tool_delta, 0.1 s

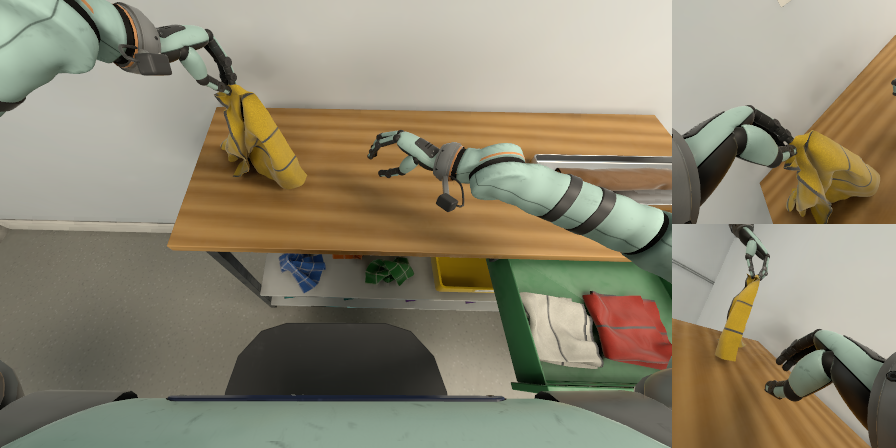R 83 397 346, -61 77 18, -49 -55 68, 26, tips 13 20 105, 18 58 105, 4 59 105. L -172 262 383, 27 95 14, -29 22 -93, 0, tips 14 -37 103, 19 -46 105, 4 -46 104. Base. Head 0 55. Camera 1354, 0 88 47, 100 0 0

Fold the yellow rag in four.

R499505497502508507499t500500500i500500500m500500500 L522486477501503502500t501485493i497513494m500505497 B500500500 E500500
